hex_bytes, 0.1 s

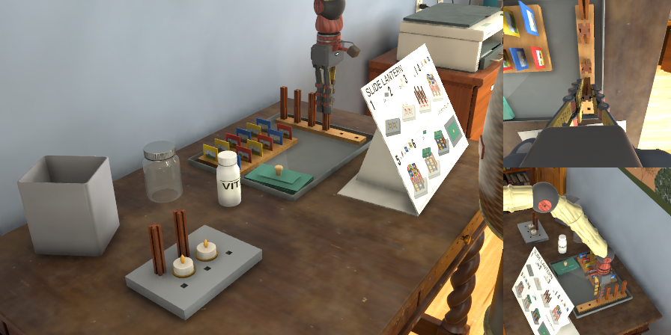R 197 536 1437, 1 100 -1, 63 0 78, 15. Base. Camera 629, -1 45 89, 100 3 0

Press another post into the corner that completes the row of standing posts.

8057FF790800800800FF9800800800
